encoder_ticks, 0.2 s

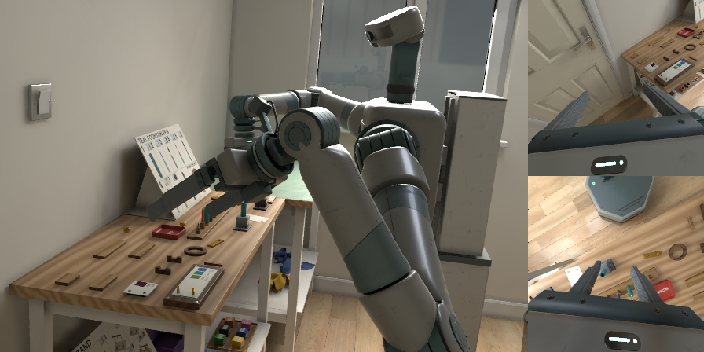R joints 98 61 -97 122 -80 87 -84, 474 -304 921, -9 7 -99, 58 81 1, 70. L joints -22 57 74 132 -83 91 -11, 391 521 1088, 76 -26 -59, -43 -89 -15, 128. Torso joints 642. Base. Camera 113 1365 1349, 18 -96 -22, -98 -19 7
3166,2747,947,3437,1141,3040,1091,70,1797,2701,2895,3552,1106,3086,1918,128,642,0,0,2048

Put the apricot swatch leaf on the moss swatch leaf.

3169,2823,941,3419,1110,3071,914,70,1797,2702,2895,3552,1106,3086,1919,128,642,0,0,2048
